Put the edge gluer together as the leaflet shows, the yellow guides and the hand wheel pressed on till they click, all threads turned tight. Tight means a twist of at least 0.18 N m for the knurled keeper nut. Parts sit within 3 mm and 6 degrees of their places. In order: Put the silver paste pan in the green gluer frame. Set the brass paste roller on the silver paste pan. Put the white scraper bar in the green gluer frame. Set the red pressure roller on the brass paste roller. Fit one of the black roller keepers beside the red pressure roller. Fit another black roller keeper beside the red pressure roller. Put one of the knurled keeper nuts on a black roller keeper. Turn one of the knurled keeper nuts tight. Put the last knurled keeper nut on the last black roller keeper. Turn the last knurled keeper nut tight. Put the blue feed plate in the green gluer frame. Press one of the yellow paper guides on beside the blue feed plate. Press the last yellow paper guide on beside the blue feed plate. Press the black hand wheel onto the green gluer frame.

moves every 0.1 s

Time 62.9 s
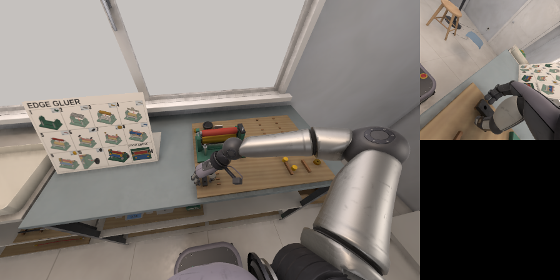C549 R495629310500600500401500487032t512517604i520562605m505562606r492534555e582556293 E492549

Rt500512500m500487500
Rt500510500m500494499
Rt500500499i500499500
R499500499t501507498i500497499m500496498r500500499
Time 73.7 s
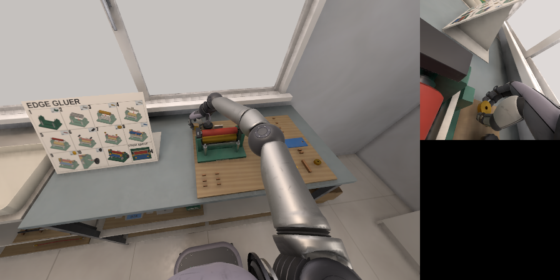C549 R483625382500600500407500537019t513523604i521554606m505555605r492535548e537570310 E492549

R503442482500480500500
R504440472500469500500
R506445464500460500500t501514496m500494498
R506453459500455500500t501516495i498491497m500493497
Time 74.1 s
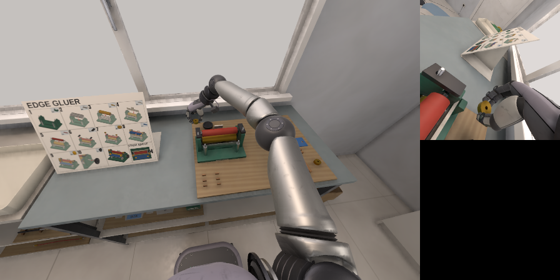C549 R484607374500600500400500505019t512523604i521554606m505555605r492536547e540563310 E492549

R507462458499453500500t501517494i498490497m500492497
R507469458499453500500t502518494
R507476458499453500500
R507482458500453500500
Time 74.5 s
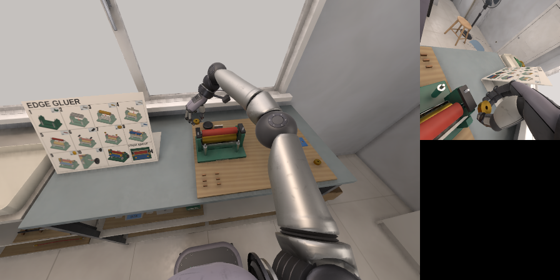C549 R486597361500600500411500455019t512523604i520554606m505555605r492536547e539559309 E492549

R506490462500458500500
R505499469499466500500
R503504478499477500500
R502505487499487500500
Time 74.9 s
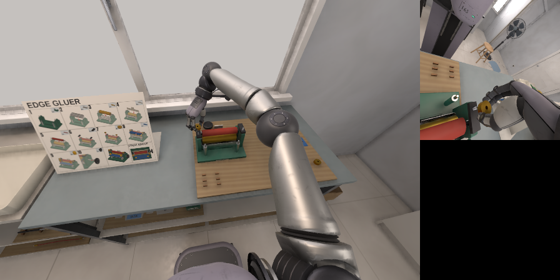C549 R488597352500600500433500426019t512523604i520554606m505555605r492536547e539557309 E492549

hold
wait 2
R499499499
hold
R499502499500500498500
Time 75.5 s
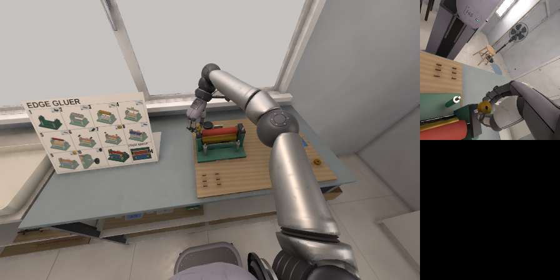C549 R488597351500600500435500424019t512523604i520554606m505555605r492536547e540558309 E492549

R499505499500500497500
R499508499
R499508500
R500506499
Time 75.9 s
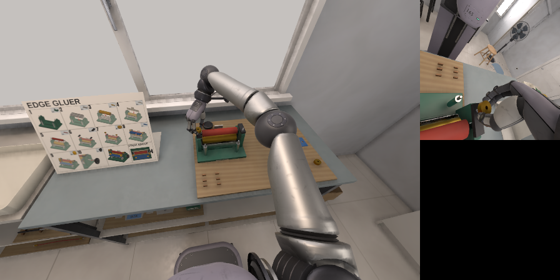C549 R488599351502600499435501424019t512523604i520554606m505555605r492536547e539558309 E492549

R500503499
hold
hold
hold
R499502499
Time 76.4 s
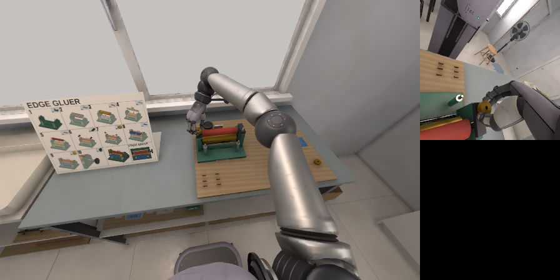C549 R488600351503600499435501424019t512523604i520554606m505555605r492536547e539559309 E492549

R499504499500503500500
R500504499500518500500e524500499
R500502499500537500500e545494495
R500499499501557500500
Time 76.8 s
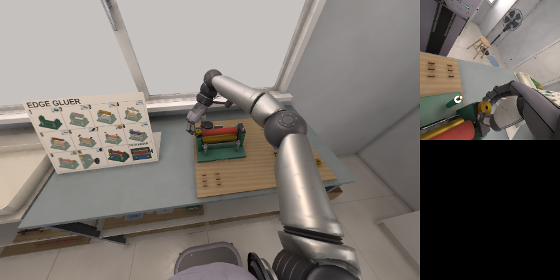C549 R488602351503600499420502441019t512523604i521554606m505555605r492536547e545559309 E492549

R500499499501569500500
R500499499501576500500e558469474
R500499499500578501500
R499499498500576502500
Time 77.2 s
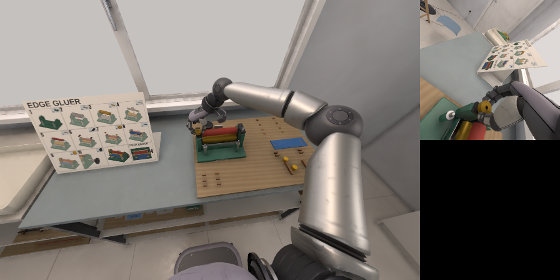C549 R488602351503600498402504518019t512523604i521554606m505555605r492536547e563550302 E492549

R498500498501573502500
R498500497501571502500
R498500497501570501500t504518495i498490497e423420452
R500500498501571501500
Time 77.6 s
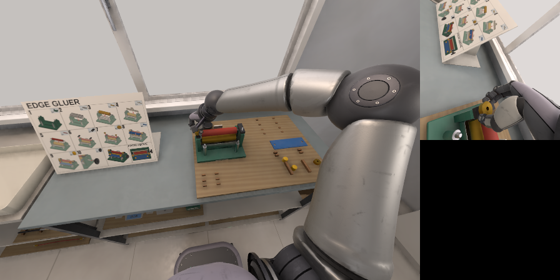C549 R487602351499600497443502582018t508523604i520553605m505556605r492536547e553527290 E492549

R501499499501574500500t508518495m499491497
R501499500501577500500e388480453
R500499500501580499500e415501474
R499500499502580499500e447517501
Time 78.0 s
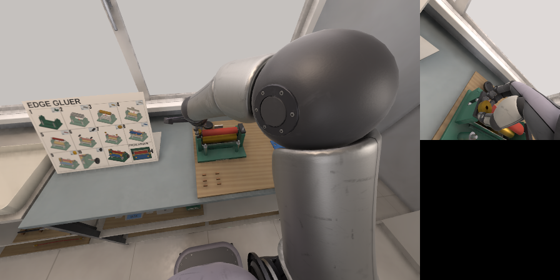C549 R489602351497600498523502597018t512524604i521554606m504555605r492536547e521516276 E492549

R498500499501580499500e474527526
R498499499501577499500e486535538
R498499499501572499500e487539539
R499499499500550498500t502510497i499494498m500495498e492532530
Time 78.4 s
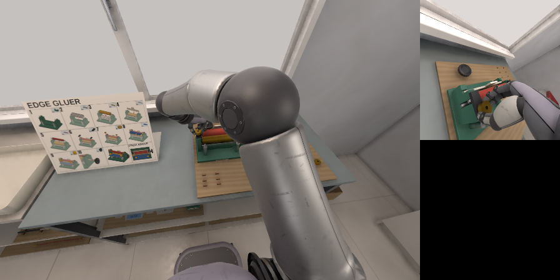C549 R488602352497600502587501549018t512524604i521554606m504555605r492536547e514525284 E492549

R499499499499512497500t500501500i500499500m500499500
R499499499498473497500t500499500i500502500m500501500e518490499
R500499499499444498500t501498500i500503500m500503500
R499499498499429499500t501497500i500504500m500504500e548472488
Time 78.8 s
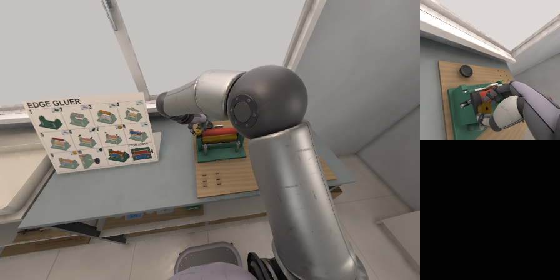C549 R489602352500600500573500569024t513520605i521556606m504557605r492536547e517526287 E492549

R500499498500423500500t500494500i500509500m500507500r500499502
R499499497499421500500t499494500i499507500m501505500r500499504e568487499
R499499497500420500500t499496500r500498505
R498500497500423500500t500499500i499501500r500499505e582519518
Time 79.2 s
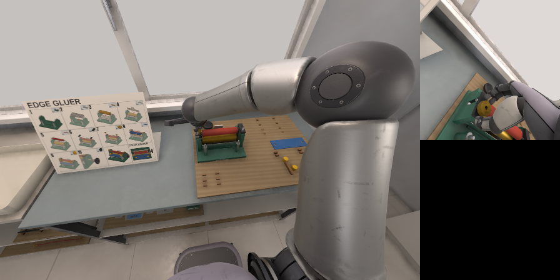C549 R488602351501600499494501600036t513515605i520564606m505563605r492534552e537520285 E492549

R498500498501428500500r500499504
R499499500501434501500t500501500r500500503e576553528
R501499501501437501500
R501499502501439500500
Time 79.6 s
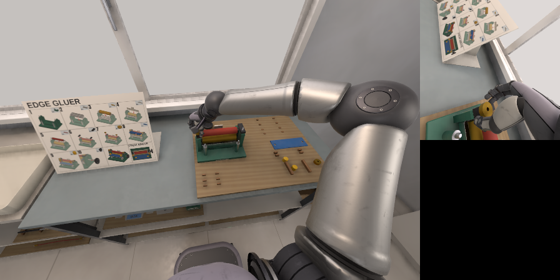C549 R488602351501600499429501570035t513515605i520564606m505563605r492534555e561533293 E492549

R502499501501438500500
R501499501500433500500
R500499500500428500500
R499499499500424501500
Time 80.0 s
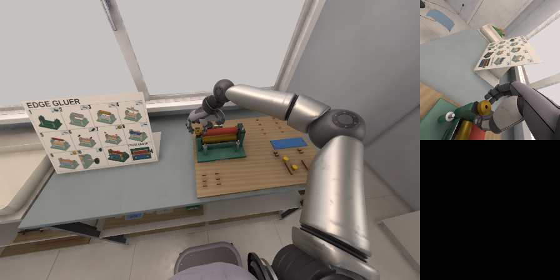C549 R488602351502600500400502505035t513515605i520564606m505563605r492534555e565552301 E492549

R498499499500422502500t500505500i500494500m500495500e447533526
R498499498500426502500t500511500m500490500
R499499498499436501500t500505500i500493500m500495500
R499499497499457501500t500505500i500493500m500495500
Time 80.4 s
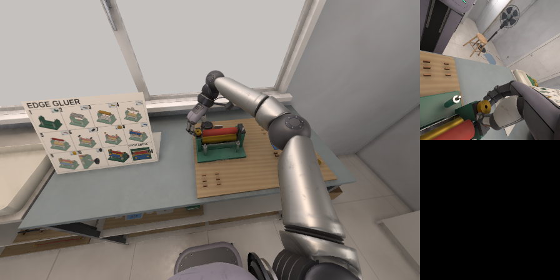C549 R488602351500600500426500433023t513521605i520557606m505556605r492534555e548561309 E492549

R499499497500477500500t500504499i500497499m500499499
Rt500512496i500496498m500496498r500500498
R500499499t500520493i499494497m500493497
Rr500500497
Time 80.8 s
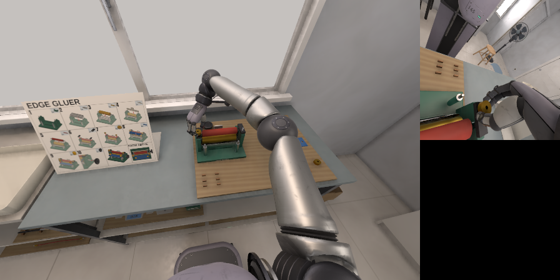C549 R488602351499600500435499424019t514523604i520555605m505555604r492534554e541562309 E492549

Rt500519494i499493498m500493497
R498499499501511499500m500492497r500500498
R498499499501530499500r500500498
R499499499501550499500t499518494r500500498e556491490
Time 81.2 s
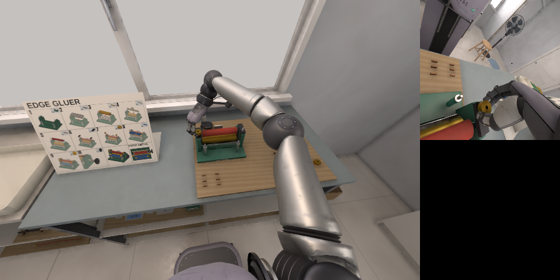C549 R488602351500600500424500435019t514523604i520554605m505554604r492534551e544561309 E492549

R499499499501566499500
R499499499500574500500t499515495i499495499m500494498r500500498
R499499499500576501500t500513497i499496500m500495499r500500498
R499499499500574502500t500515496i499495499m500493498r500501498e532459472
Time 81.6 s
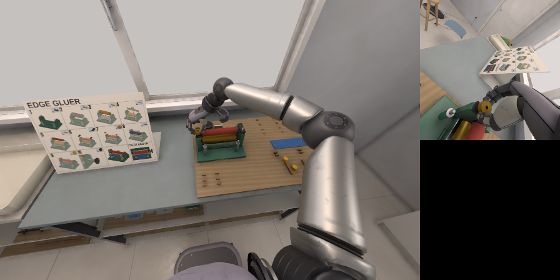C549 R488602351502600500400502509019t513523604i520555605m505555605r492534549e563554303 E492549

R498499499501569502500t501517495i499494498
R498499499501565502500t501518494i499493498m499491497
R498499499500562501500r500501499
R498499500500561501500
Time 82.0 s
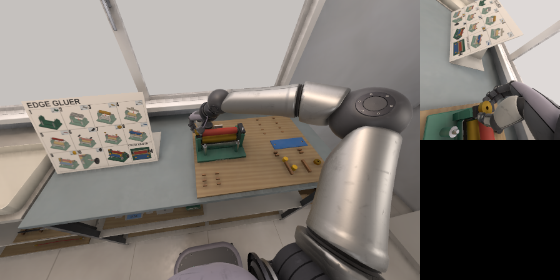C549 R488602351501600500431501572018t511523604i520554605m505555605r492535547e563536294 E492549

R499499500500563501500t503517495i499495499m500492497
R500499501501569501500t504518494r500501499
R500499501501575500500i499494498m500491496e414470474
R500499501501579500500
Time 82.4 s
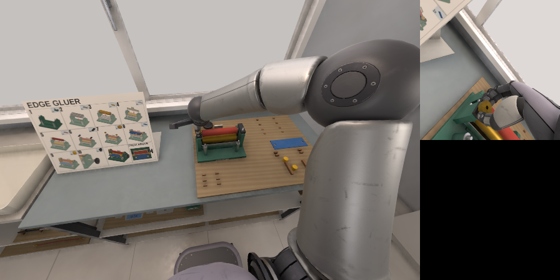C549 R488602351500600499499501600018t513524604i520554605m505555605r492536546e539519285 E492549

R500499501502580500500t502516495i499494498m500492497e427506494
R500499500502580500500t501513496i499496499m500494498
R500499499501578500500t502516495i499496499m500493498
R499499499500572500500t502518495i499495499e459536520
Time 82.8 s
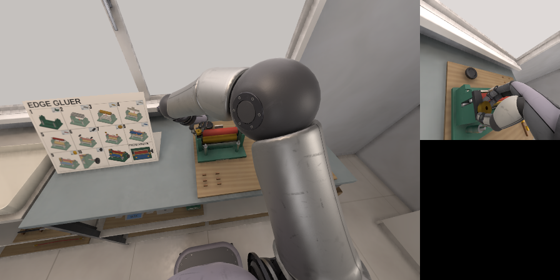C549 R489602352500600501576500565019t513522604i520554605m505555605r492536546e518523284 E492549

R499499498500553500500t501511497i500497499m500496498e479531522
R499499498499515500500t500502500i500499500m500499500
R500499498499476500500t500498500i500501500m500501500
R500499498499446500500t501497500i500502500m500502500e535473489
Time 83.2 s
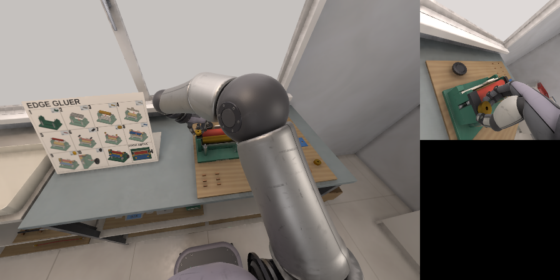C549 R488602351500600500585500553022t513520605i520555605m505556605r492536546e514528287 E492549

R500499498500430500500t500497500i500504500m500503500
R500500498500423500500t500495500i500506500m500506500r500499501e559476492
R499500498500421500500i500506500r500499504
R498500497499421500500t500497500m500504500r500499505
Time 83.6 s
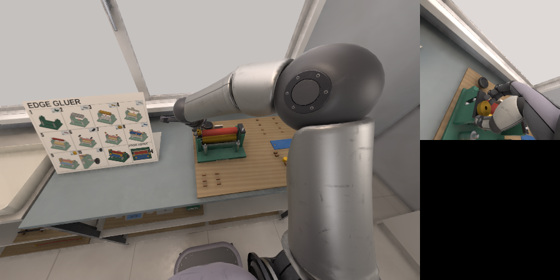C549 R489602352501600500518500598033t513516605i520561605m505562605r492535549e530520285 E492549

R498499498500423500500r500500505e581517516
R498499498500428501500i500501500r500499504e584536525
R500499500501433501500r500499504
R501499501501437501500
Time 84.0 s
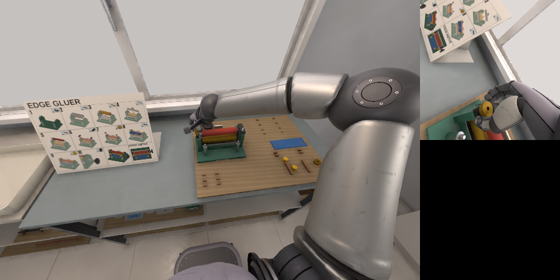C549 R488602351501600499442501582035t513515605i520563605m505563605r492534554e555528291 E492549

R501499502501439500500
R501499501501438500500
R501499500500434500500
R500499500500429501500e488554527
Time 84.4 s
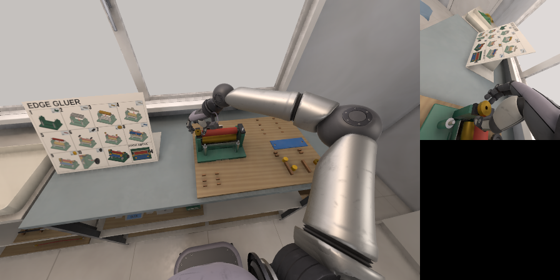C549 R488602351502600500404502527035t513515605i520563605m505563605r492534555e567548299 E492549

R499499499500424501500
R498499499500422501500t500505500i500496500m500496500
R498499498500426501500t500509500i500492500m500492500
R499499498499434501500t500506499i500498500m500498500
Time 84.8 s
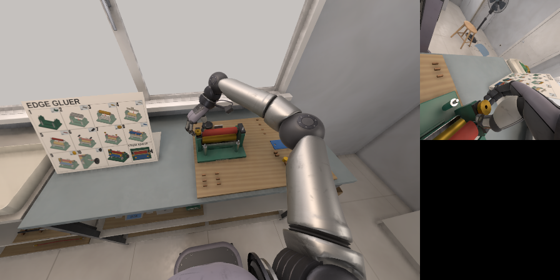C549 R488602351501600500415501447024t513521605i520558605m505558605r492534555e554559307 E492549

R499499498499454501500t500502500i500498500m500498500
Rt500501500i500499500m500499500
Rt500508498i499495499m500495499r500500499
Rt501515496i499493498m500493498r500500497
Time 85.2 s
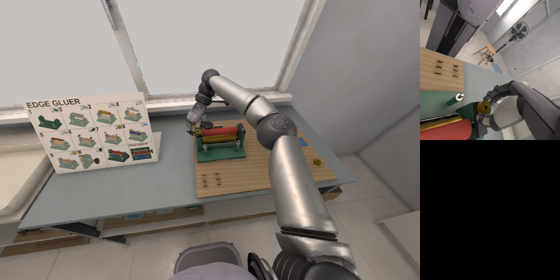C549 R488602351500600499435499424021t513522604i520556605m505556605r492534555e541562309 E492549

Rt502519494i499492498m500492497
Rt502517495i499492498
R500498498501510500500t502517495i499491498r500500498
R500499498501527500500r500500498e537497496
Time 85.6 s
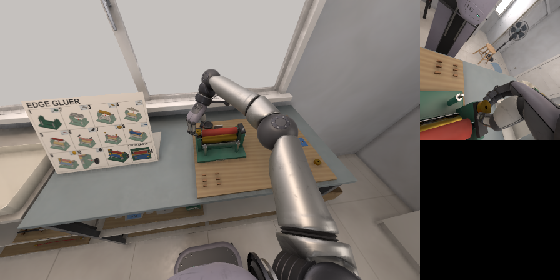C549 R488602351500600500431500427019t512523604i520555605m505554604r492534551e541561309 E492549

R500499499501548500500r500500498
R500499499501564500500r500500498
R500499499500573500500e563479477
R499499498500576501500r500500498
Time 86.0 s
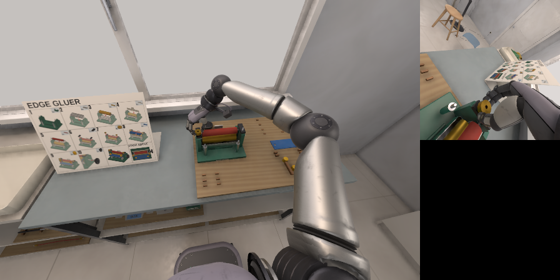C549 R488602352502600501401502486018t512524604i520555605m506554604r492534549e559557305 E492549

R499499498500574502500
R498499498501569502500
R498499498501565502500t504517495r500501499
R498499498500562502500
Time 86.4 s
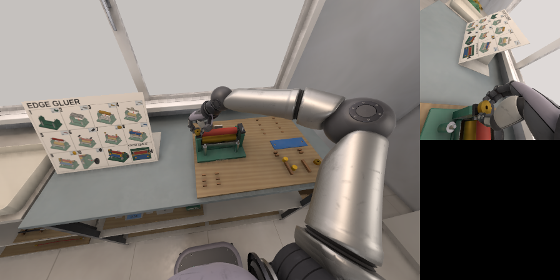C549 R488602351501600500419501559018t511523604i520555605m506554604r492535548e565543297 E492549

R498499498500561501500
R499499499500563501500e430438467
R499499499501569500500t506517495r499501499
R499499500501574500500e415470473
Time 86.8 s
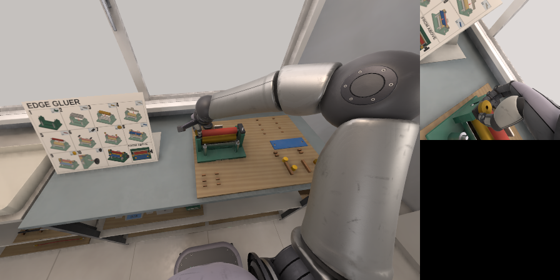C549 R488602351500600498476501597018t510524604i520555605m505555604r491536547e547522287 E492549

R499499500502578499500
R499499500502580499500e426505493
R499499500501581499500t507517495m499493498
R498499500501579499500
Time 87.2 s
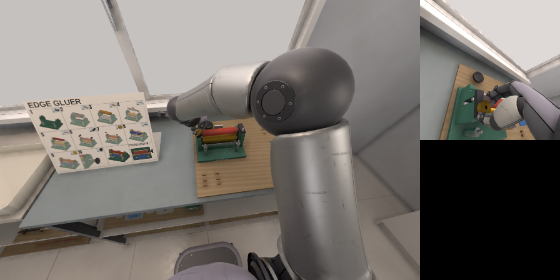C549 R489602352499600500559500581019t513523605i520555605m505553604r491536547e523521283 E492549

R498499499500573499500e456536519
R497499499500556499500t503512497i499495499m500497499e475534521
R498499499500519499500t500503500i500499500m501500500
R498499500500480500500t500499500i500501500m501501500
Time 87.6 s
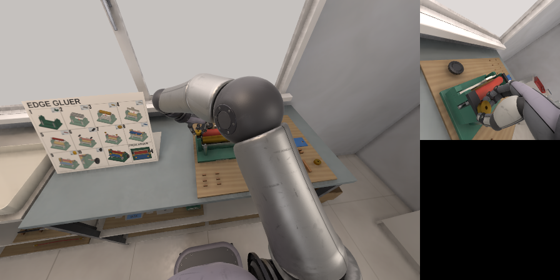C549 R489602351500600501591499541020t512522605i520555605m505554605r491536547e513529288 E492549

R499499499499448500500t501498500i500502500m500502500e532475489
R498500499499431500500t501497500i500504500m500504500
R498500498499424499500t500496500i500506500m500505500r500500501e557475492
R498500497500421500500t500495499i500506500m500506500r500499504
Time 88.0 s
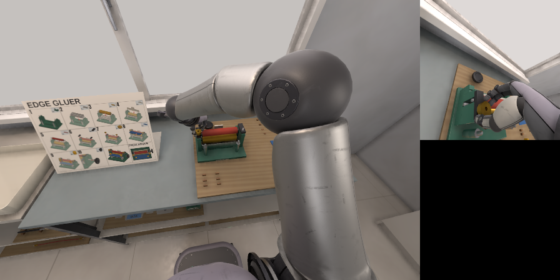C549 R489602352501600500542500591030t513517605i520560605m505559605r491536547e524522285 E492549

R498499497500420500500
R498499497500422500500t500498500r500499504e581515515
R498499498500428500500t499500500m500502500r501499504
R499499500501435501500t500501500r501499504e578549528
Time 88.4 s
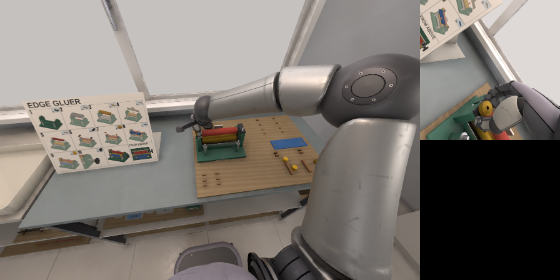C549 R488602351501600499460501591035t512515604i520563605m505563605r492534553e548523288 E492549

R500499501501439501500r500499503
R501499502501440501500r500500502
R502499501501439500500
R501499501500435500500r500500501
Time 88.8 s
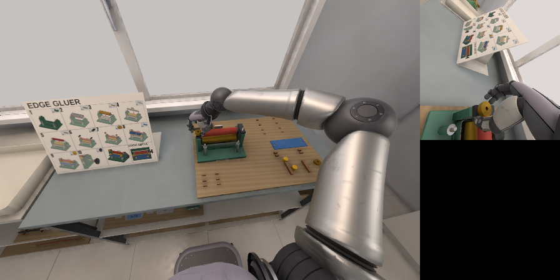C549 R488602351501600500412501547035t513515604i520563605m505563605r492534555e566542297 E492549

R501499500500430500500
R499499499500425501500e470546528
R499499499500422501500t500502500i500497500m500498500
R498500498500424502500t500511500i500490500m500490500
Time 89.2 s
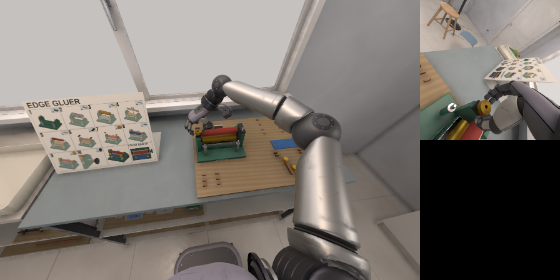C549 R488602352502600500405502469033t513516604i520561605m505562605r492534556e560557305 E492549

R499499498500431501500t500504500i500498500m500499500
R498499497499450501500t500501500i500498500m500499500
R499498498500471500500t500499500i500499500m500496500
R500499498500488500500t500499500i500499500m500496500
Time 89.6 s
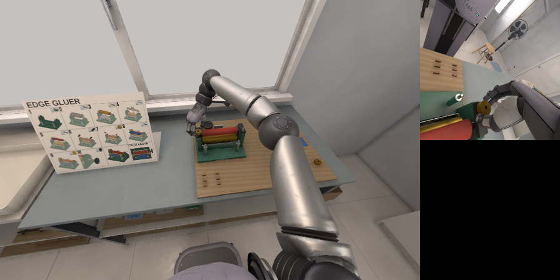C549 R488602351500600500434500425025t513519605i520557606m505557605r492534556e542562309 E492549

Rm500496500
Rt500504499i499497499m500500499
Rt501512497i499493498m500496498r500500498
R499499499500507499500t501518495i499490497m500493497
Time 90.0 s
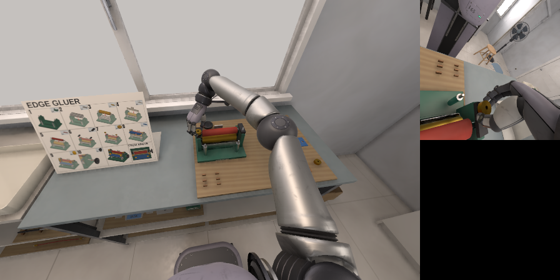C549 R488602351500600500435500424020t513522604i520555605m505555604r492534555e541562309 E492549

R499499499500524500500t501515496i499493498m500494498r500500497
R499498499501544500500i499493498m500494498e551493493
R500498499501561500500t501515496r500500498
R500498499501571500500t501516496i499493498m500493498r500500498
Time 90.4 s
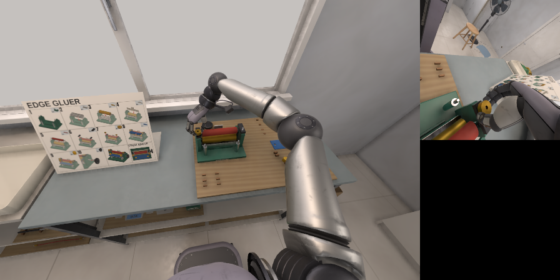C549 R488602351502600501408502462019t513523604i520554605m505555604r492534552e553560308 E492549

R499499499500575501500t501516495i499492498r500500498
R499499499501575502500r500500498e538462472
R499499499501571502500m499492497r500500498
R498499499501566502500
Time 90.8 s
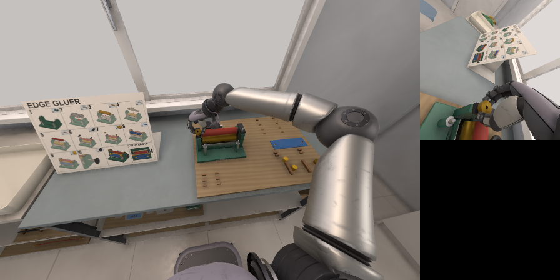C549 R488602351502600501409502541019t513523604i520554605m505555605r492534549e567549300 E492549

R498499499500563502500r500501498
R498499499500561502500
R499499499500562502500
R500499499500567501500
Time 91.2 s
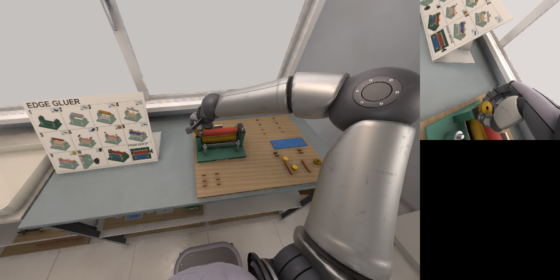C549 R488602351500600499454501589018t511523604i520553605m505555605r492535548e555528290 E492549

R500499500501573500500t505516495r500501499
R500499500501578500500
R500499500502580499500e422500489
R500499500502581500500
